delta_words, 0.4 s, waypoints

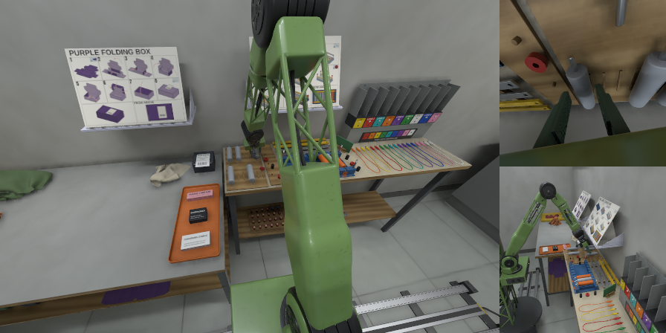R 34 592 801, 9 87 48, -98 17 -13, 42. Base. Camera 627, 0 66 75, 100 0 0

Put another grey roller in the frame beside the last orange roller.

R right 1 down 18 away 7 tipaway 0 B500500500
